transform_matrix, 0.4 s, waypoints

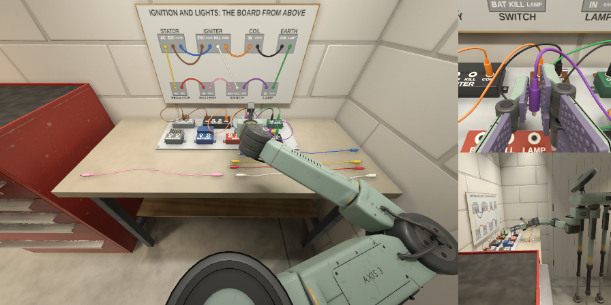R 792 -69 112, 96 -1 -29, -1 -100 0, 11. Base. Head 0 43. Camera 239 0 442, 73 0 -68, 0 -100 0
matrix: 0.291 -0.006 0.957 0.792 -0.002 -1.000 -0.006 -0.069 0.957 0.000 -0.291 0.112; gripper: 0.011
base: 0.000 0.000 0.000
head: 0.001 0.750

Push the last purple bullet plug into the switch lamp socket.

matrix: 0.294 -0.005 0.956 0.785 0.000 -1.000 -0.005 -0.069 0.956 0.001 -0.294 0.090; gripper: 0.008
